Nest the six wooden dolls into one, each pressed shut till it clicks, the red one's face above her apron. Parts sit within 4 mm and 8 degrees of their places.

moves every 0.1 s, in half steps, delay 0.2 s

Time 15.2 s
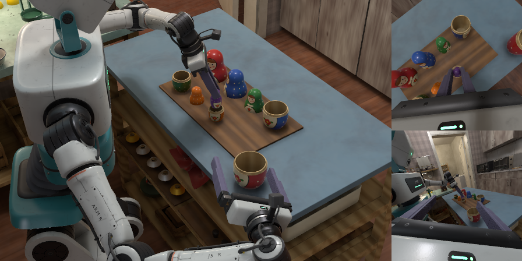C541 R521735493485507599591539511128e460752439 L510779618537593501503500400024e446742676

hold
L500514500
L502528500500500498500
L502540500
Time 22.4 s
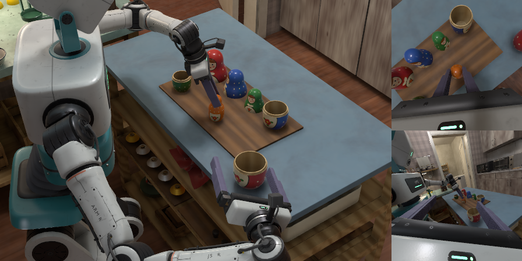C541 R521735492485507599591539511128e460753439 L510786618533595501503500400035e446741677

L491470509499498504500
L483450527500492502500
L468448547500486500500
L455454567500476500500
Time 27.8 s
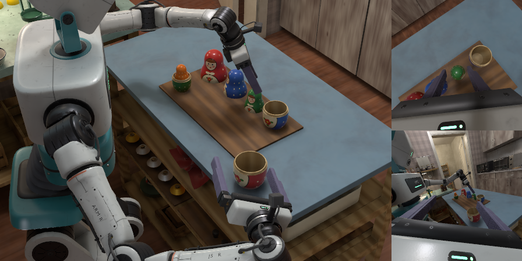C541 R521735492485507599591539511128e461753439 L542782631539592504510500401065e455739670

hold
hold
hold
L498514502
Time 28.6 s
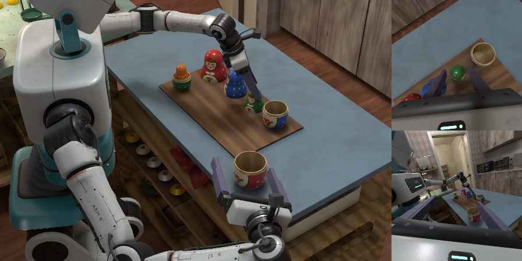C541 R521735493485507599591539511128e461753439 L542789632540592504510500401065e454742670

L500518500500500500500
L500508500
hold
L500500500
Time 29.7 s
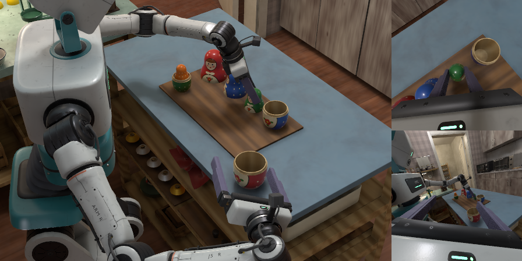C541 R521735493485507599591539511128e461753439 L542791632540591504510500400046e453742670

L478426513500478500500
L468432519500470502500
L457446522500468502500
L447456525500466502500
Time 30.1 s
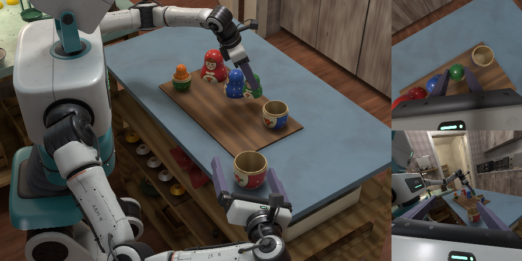C541 R521735493485507599591539511128e461753439 L538776634540591509523500403046e455736672

L440468531500464500500e483478521
L432480534500462500500e472470530
L428490534500464502500e464464535
L426496536500464502500e462462533
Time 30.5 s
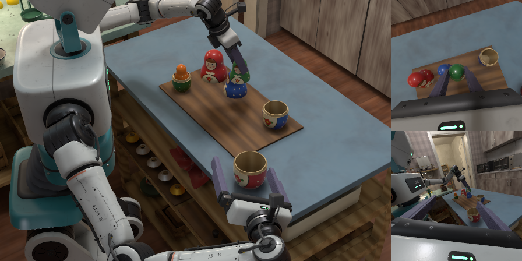C541 R521735492485507599591539511128e461753439 L526767640536591519548499412046e450731677

L426498536500462502500e458462534
L426498534498462502500e458462530
L426498532498462502500e459462526
L424500535500462502500e457464524
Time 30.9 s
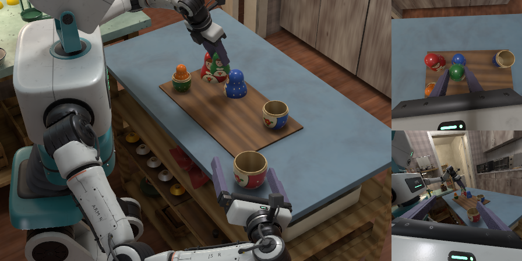C541 R521735493485507599591539511128e461752439 L510766648529591529571499429046e441723684

L420500537500464502500e451470523
L416498538498468502500
L424500533500478502500
L439504527500488502500
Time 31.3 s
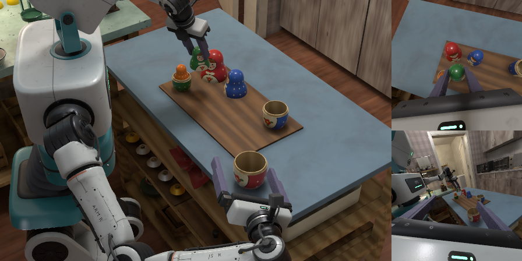C541 R521735492485507599591539511128e461752439 L492765656520591535587499451046e429717690

L464510515
L485512506
L496512503
L500510500
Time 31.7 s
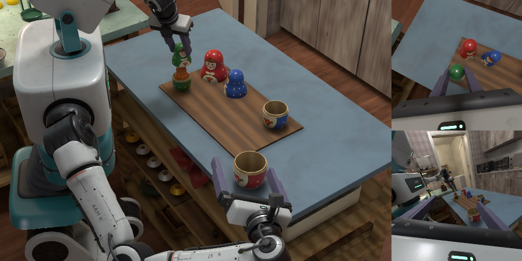C541 R521735493485507599591539511128e461753439 L481767661517592536591500459046e421717692

hold
hold
hold
L502514498
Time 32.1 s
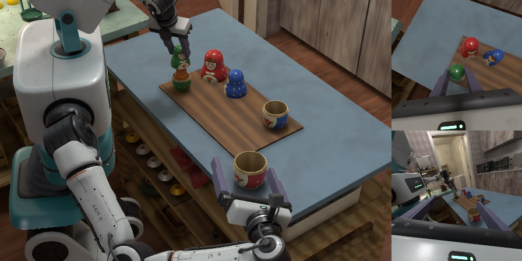C541 R521735493485507599591539511128e461752439 L481768661517592536591500459046e421718692

L502528498
L502540500
L500544500
L500538500
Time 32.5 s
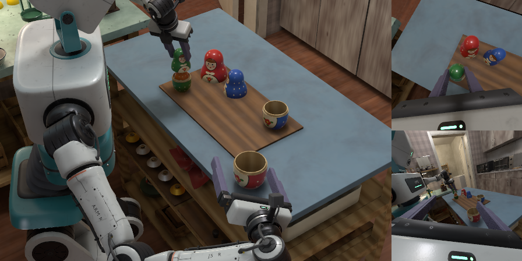C541 R521735493485507599591539511128e461752439 L481774661516592536591500459046e421719692

L500530498
L500522500
L500518500
L500516500
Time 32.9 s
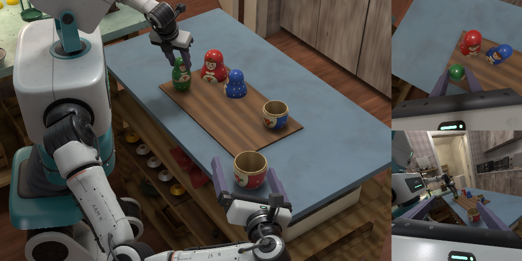C541 R521735493485507599591539511128e461752439 L481781660517592536591500458046e420722692

L498518500
hold
L500518500498500500500
hold
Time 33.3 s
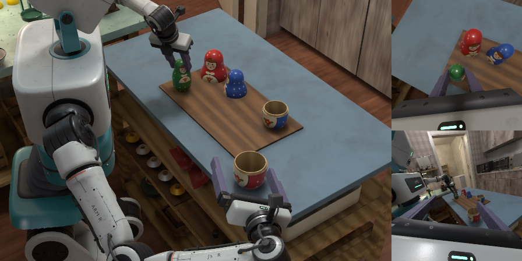C541 R521735492485507599591539511128e460752439 L481782660517591537591500459046e420722692

hold
L504498497
L511480492
L535468479498504500500
L556468464500510500500e566492481
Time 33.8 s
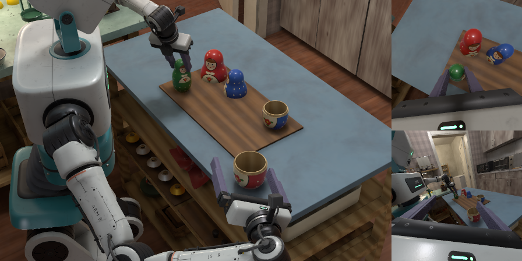C541 R521735493485507599591539511128e461753439 L482781660517591537591500459046e422722692

L569472456502522500500e571490476
L576476451500532498500
L574478451500536498500
L570480454500538498500
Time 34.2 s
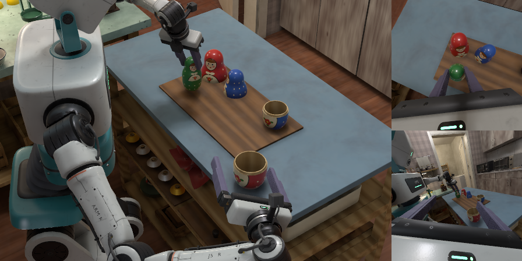C541 R521735493485507599591539511128e461753439 L494775652521592534585500448046e436721687

L567482456500538498500
L567482456500538498500
L567482456500538498500
L566482455500536498500
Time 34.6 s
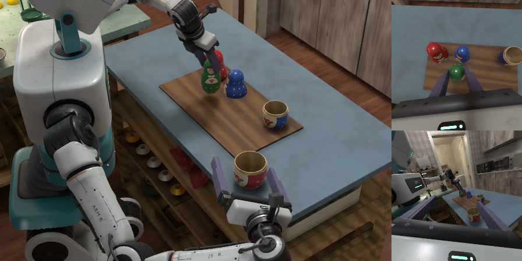C541 R521735493485507599591539511128e461753439 L510771642530592527567500426046e445720682

L566482455500536498500
L566484455500538500500
L566484455500538500500
L564482455500536498500
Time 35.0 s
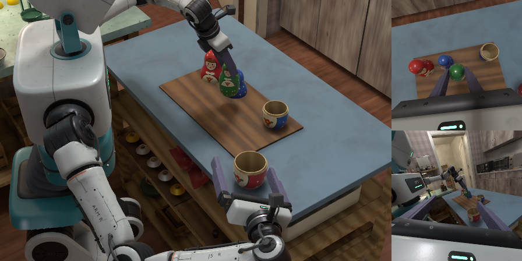C541 R521735493485507599591539511128e461753439 L524767632536592517544500410046e454718676

L564482455500536498500
L566482455500538498500
L572484450500536498500
L574486449500530498500
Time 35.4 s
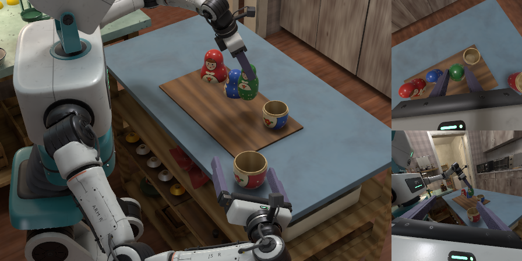C541 R521735493485507599591539511128e461753439 L539763621539592507517500401046e462717668

L565492457500520498500
L552500465500510498500
L530510480
L509516493
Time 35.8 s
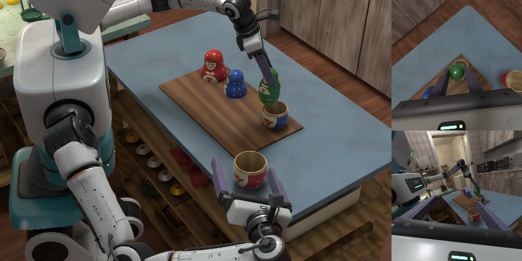C541 R521735493485507599591539511128e461753439 L554761611540592499497500400046e470716656

L500516500
L500510502
hold
L500502500
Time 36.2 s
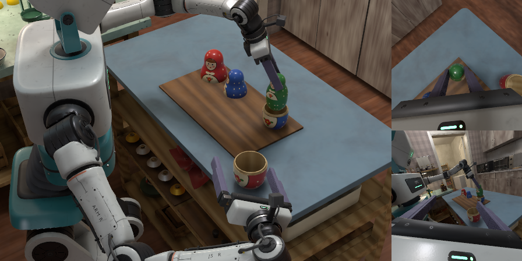C541 R521735493485507599591539511128e461753439 L556764609540591498497500400046e471717655

hold
hold
L498512500
L496528503498500500500
L496542503
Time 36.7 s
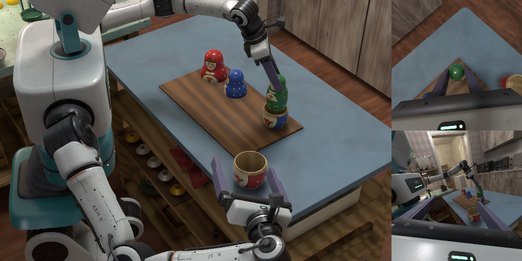C541 R521735493485507599591539511128e461753439 L556765609540591498497500400046e471718655

L500548502
L500550500
L500544500e500512500
L498532500
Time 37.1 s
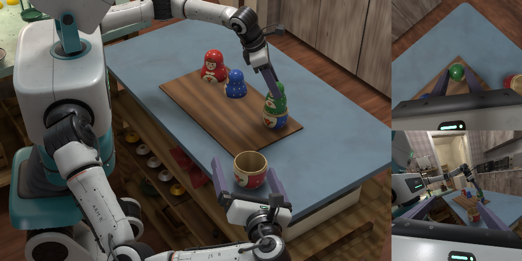C541 R521735493485507599591539511128e461753439 L556774610540592498497499400046e470723657

L500518500500500500521
hold
hold
hold
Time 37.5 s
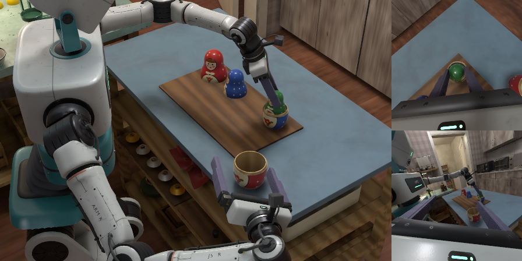C541 R521735493485507599591539511128e460752439 L556780610540592498497499400046e469724657

L500502500
hold
hold
hold
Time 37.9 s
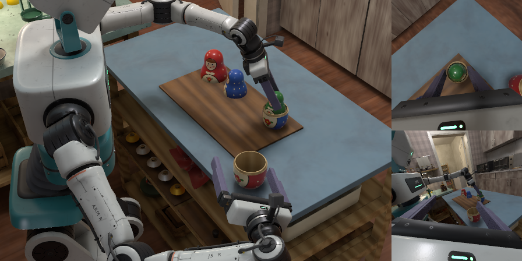C541 R521735493485507599591539511128e460752439 L556781610540592498497499400067e470724657

L500482500
L498466502
L491456509
L485456522500496500504
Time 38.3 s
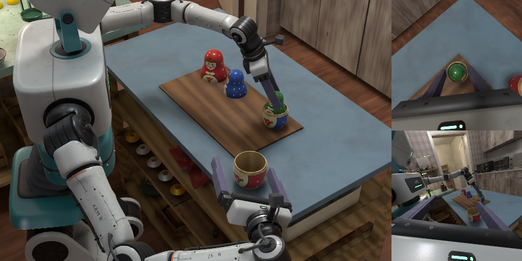C541 R521735493485507599591539511128e461752439 L556777610540592498497499400067e470722657

L473464542500492500500
L462476560500486500508
L452492575500482500500
L445504584500478500503
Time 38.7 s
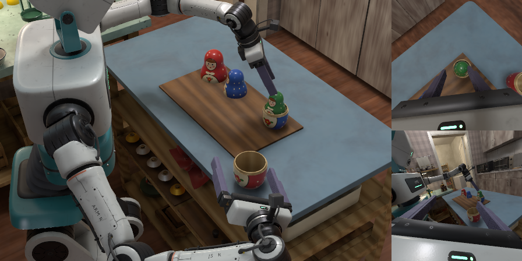C541 R521735492485507599591539511128e461752439 L550769618541591500503499400075e465719664

L442512589500476500500
L442514589502476498500
L443518587502478500500
L445522582500480500500
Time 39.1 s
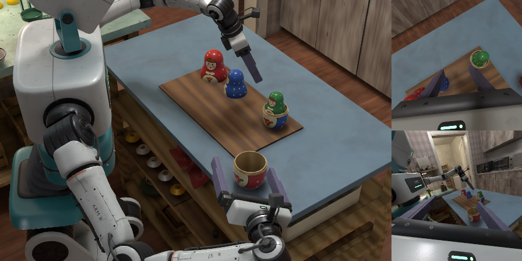C541 R521735493485507599591539511128e460752439 L536772640541591509522499402078e451721678

L455524567500486500500
L466526547
L483524525
L495520509
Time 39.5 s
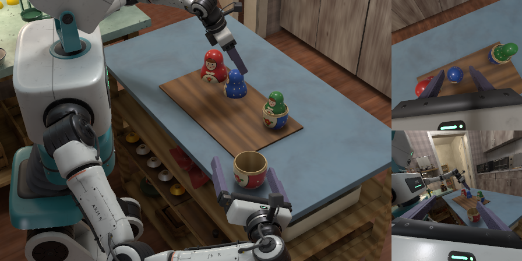C541 R521735493485507599591539511128e460752439 L528776653541590512530499405078e438722686

L500514502
L500510500
L500506500
hold
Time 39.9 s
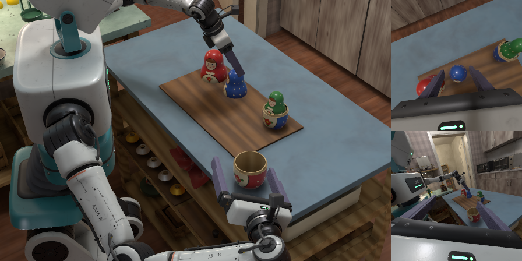C541 R521735493485507599591539511128e460752439 L527779654541591512530499405078e437724686

hold
L500516498502498500500
L502532498
L502542498
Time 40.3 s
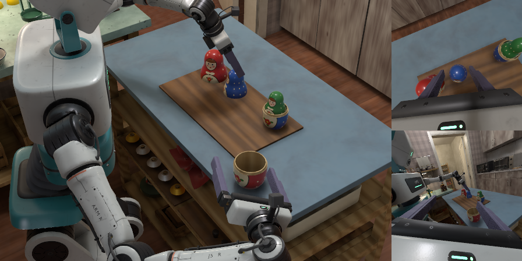C541 R521735493485507599591539511128e461752439 L527781654540591513531500405078e437724686

L500542500500500500466
L500534500
L500522500e500500500
hold
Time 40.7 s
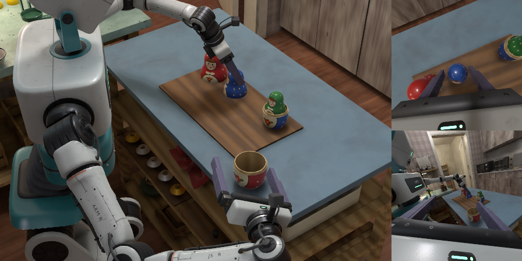C541 R521735493485507599591539511128e461752439 L527790653540591513531500405078e437727685

hold
L500500500
hold
L500500500
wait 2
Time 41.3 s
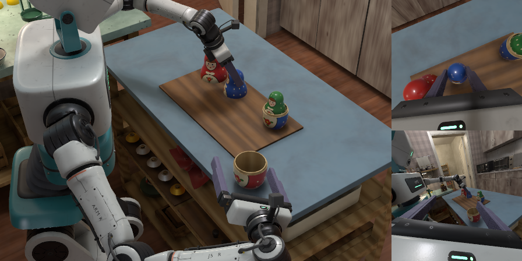C541 R521735493485507599591539511128e460752439 L527791654540590513531500405056e437727686

L500484500
L502466498
L507448491500502500500
L511438480500504502500
L520434469500508502500
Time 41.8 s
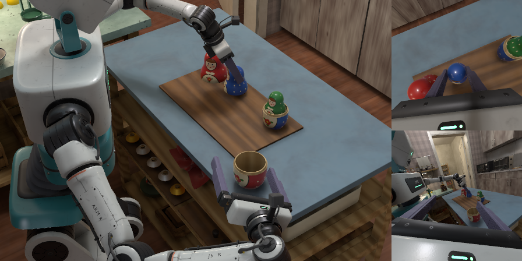C541 R521735493485507599591539511128e460752439 L528784653541590513530500405057e438725685

L528436456500514500500
L539440444500516500500
L545446433500518500500
L550452426500520500500
